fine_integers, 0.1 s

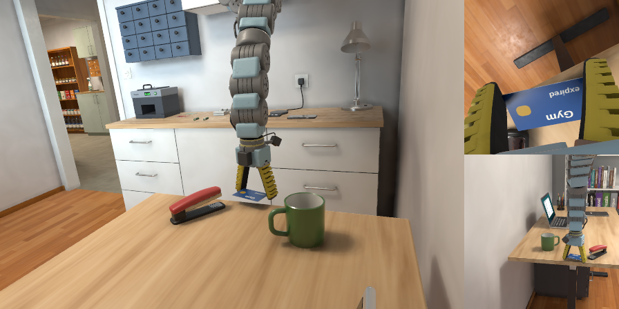R 580 236 19, 0 0 -100, 26 97 0, 79. Camera 1295 526 357, -86 -43 -28, -42 90 -9
57960,23564,1892,-4097,-31107,2,7916

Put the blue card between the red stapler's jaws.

58071,22543,1841,-6404,-30718,-11,7372
